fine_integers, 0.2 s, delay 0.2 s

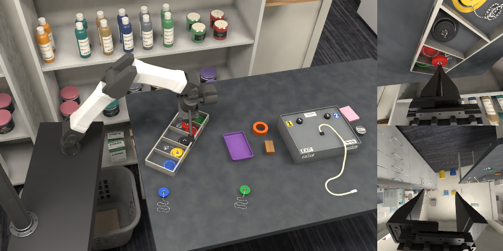R 272 -354 188, 85 5 -52, 2 99 14, 75. L 488 421 60, -6 48 -87, -99 -11 1, 0. Camera 415 -623 1254, 5 65 -76, 100 -4 3
27175,-35392,18782,1096,21187,1362,7500,48829,42139,6048,-20523,18414,5462,35

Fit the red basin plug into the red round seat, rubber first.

27179,-35382,18774,1092,21190,1369,7500,50573,41625,5010,-20493,18431,5382,0
